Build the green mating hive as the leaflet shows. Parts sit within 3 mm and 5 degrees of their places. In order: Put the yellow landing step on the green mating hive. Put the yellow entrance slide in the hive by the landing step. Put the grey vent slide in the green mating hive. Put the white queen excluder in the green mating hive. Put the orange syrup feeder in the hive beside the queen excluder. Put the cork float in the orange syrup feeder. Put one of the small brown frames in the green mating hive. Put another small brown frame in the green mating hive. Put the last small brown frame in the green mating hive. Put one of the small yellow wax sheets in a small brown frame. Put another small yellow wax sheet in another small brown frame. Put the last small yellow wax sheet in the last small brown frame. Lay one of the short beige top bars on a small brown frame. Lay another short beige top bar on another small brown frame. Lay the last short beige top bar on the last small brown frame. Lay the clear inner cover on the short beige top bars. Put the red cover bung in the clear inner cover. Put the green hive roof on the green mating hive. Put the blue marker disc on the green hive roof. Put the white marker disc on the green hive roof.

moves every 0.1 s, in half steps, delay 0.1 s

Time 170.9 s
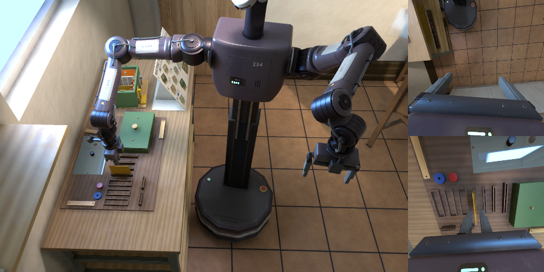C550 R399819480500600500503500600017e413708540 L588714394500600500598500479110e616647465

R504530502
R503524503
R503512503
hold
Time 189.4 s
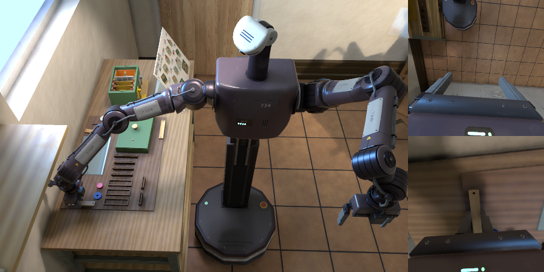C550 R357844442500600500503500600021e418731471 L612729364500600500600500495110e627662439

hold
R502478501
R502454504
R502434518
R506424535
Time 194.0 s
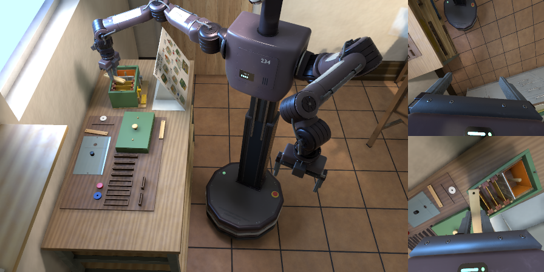C550 R383790600500600499546501589021e454699609 L564714392500600500588500452110e609648452

B487502482
hold
hold
hold
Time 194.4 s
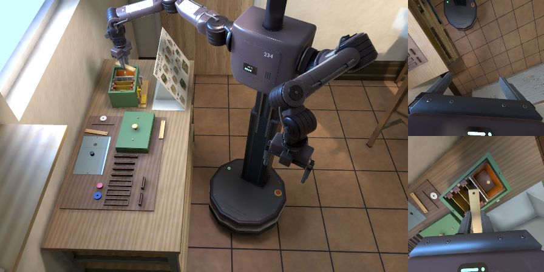C550 R392790618500600499552501585021e462699621 L559714398500600500585500447110e607648455

hold
hold
hold
hold
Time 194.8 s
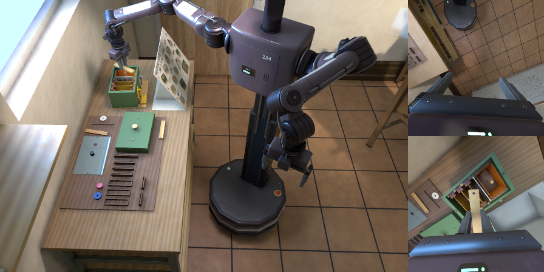C550 R391790616500600500552500586021e462699621 L558715397500600500585500447110e608648455

hold
hold
R499498492498494502500
R497498488496486504500 L504500500
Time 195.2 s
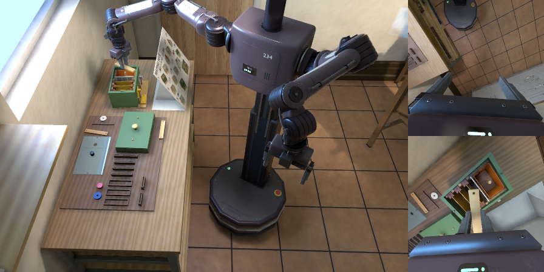C550 R391790617500600500552500585021e462699621 L558714398500600500585500447110e608648455

R497500482492478505500e500490500
R496504476490472507500e498490498
R494514474490470507500
R492522471488468507500
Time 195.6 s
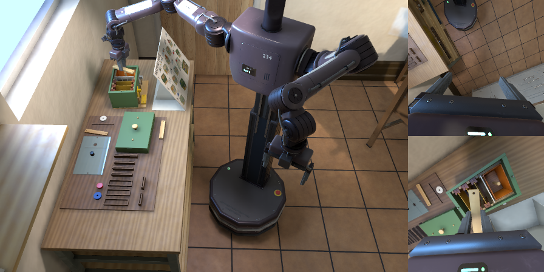C550 R389792612496600493535508593021e462698621 L559714398500600500585500447110e608648455

R492530471488468507500
R492538471488468505500
R494540474488472505500
R497538478490474503500
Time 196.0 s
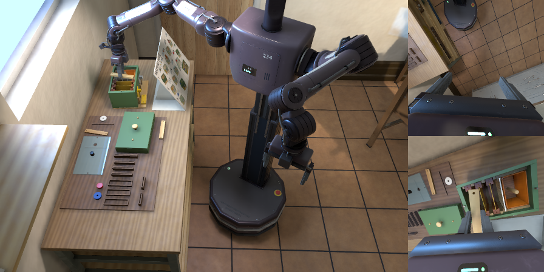C550 R387798606495599484514517598021e460699619 L558714398500600500585500447110e608648455

R499530482492480503500
R499522486494484504500
R501514490496490502500
R500508496498494502500
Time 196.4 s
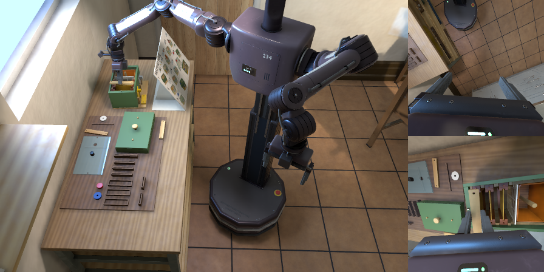C550 R386806602496597476497524597021e456701615 L558714398500600500585500447110e608648455

hold
R502498500
R504498500
hold
R504500500
